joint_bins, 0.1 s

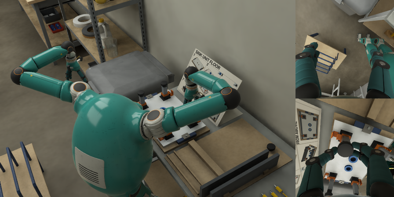R joints 110 83 -90 126 -75 79 72, 370 -234 1012, 1 1 -100, -99 15 0, 33, tips 0 -25 145, 12 25 146, -12 25 146. L joints 101 135 -79 131 -66 93 -71, 221 454 1075, 0 0 -100, 0 -100 0, 126, tips 0 75 145, 12 -74 147, -12 -74 147. Torso joints 472. Base. Camera -770 -807 2158, 61 46 -64, 54 -84 -9

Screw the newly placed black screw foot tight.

130 128 126 128 128 127 174 37 128 128 128 128 128 128 128 128 128 128 128 128 128 128 128 128 255 128 128 128 128 128 128 128 128 128 128 128 128 128
